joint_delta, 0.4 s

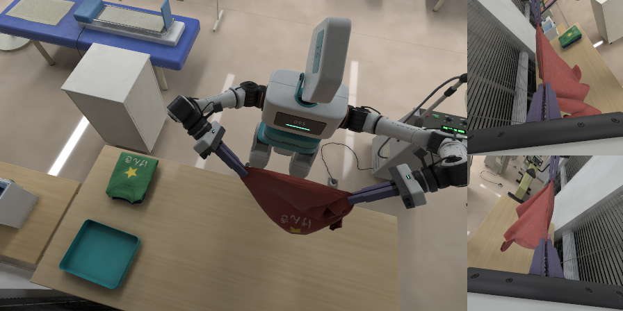R joints 107 44 -49 74 -61 92 -56, 500 -160 1356, 29 80 -53, 87 2 50, 3. L joints 137 53 -99 77 -34 75 -68, 495 169 1356, 32 -78 -54, -87 -2 -50, 4. Torso joints 347. Base. Camera 827 -117 2100, -44 -10 -89, -27 96 2

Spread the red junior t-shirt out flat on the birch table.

R500500500500500501500502 L500500500498500502500496
